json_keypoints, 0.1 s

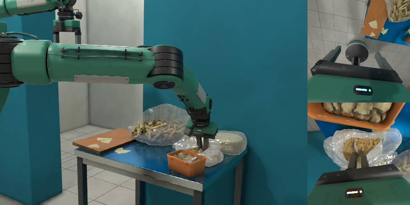R 729 -508 787, 38 5 -93, -12 99 1, 13. L 575 56 1147, 0 0 -100, 0 -100 0, 110. Camera -469 -1044 1237, 82 53 -20, 54 -84 2
{"right": {"points": [683.6, -514.9, 898.2, 730.8, -524.7, 787.0, 726.8, -492.2, 787.3]}, "left": {"points": [575.6, 56.1, 1266.8, 575.3, -8.8, 1146.7, 575.3, 121.2, 1146.8]}}

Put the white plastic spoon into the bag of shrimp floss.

{"right": {"points": [677.8, -515.4, 916.4, 725.1, -525.3, 805.4, 721.1, -492.9, 805.6]}, "left": {"points": [575.4, 56.2, 1266.8, 575.3, -8.9, 1146.8, 575.3, 121.1, 1146.8]}}
